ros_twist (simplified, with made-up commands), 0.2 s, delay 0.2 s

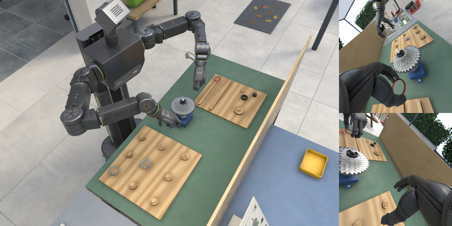R 514 -90 212, 0 0 -100, 76 65 0, 68, tips 13 -1 104, 20 79 105, 5 79 105, -8 33 56, -17 33 50. L 430 223 173, 2 0 -100, -54 84 -1, 37, tips 13 -14 104, 20 -63 105, 5 -63 105, -8 -35 51, -18 -33 47. Base. Camera 1067 -626 1259, -45 44 -78, 74 67 -4

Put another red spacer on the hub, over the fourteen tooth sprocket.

right_twist: {linear: {x: 0.001, y: -0.002, z: 0.000}, angular: {x: 0.00, y: 0.00, z: 0.00}}
right_gripper: {position: 0.068}
right_thumb: {thumb_x: 0.000, thumb_y: 0.000, thumb_z: 0.000}
right_index: {index_x: 0.000, index_y: 0.000, index_z: 0.000}
right_middle: {middle_x: 0.000, middle_y: 0.000, middle_z: 0.000}
right_ring: {ring_x: 0.000, ring_y: 0.000, ring_z: 0.000}
right_little: {little_x: 0.000, little_y: 0.000, little_z: 0.000}
left_twist: {linear: {x: 0.011, y: -0.175, z: 0.011}, angular: {x: 0.01, y: 0.00, z: -0.15}}
left_gripper: {position: 0.022}
left_thumb: {thumb_x: 0.000, thumb_y: 0.000, thumb_z: 0.000}
left_index: {index_x: 0.000, index_y: 0.000, index_z: 0.000}
left_middle: {middle_x: 0.000, middle_y: 0.000, middle_z: 0.000}
left_ring: {ring_x: 0.000, ring_y: 0.000, ring_z: 0.000}
left_little: {little_x: 0.000, little_y: 0.000, little_z: 0.000}
cmd_vel: {linear: {x: 0.000, y: 0.000}, angular: {z: 0.00}}
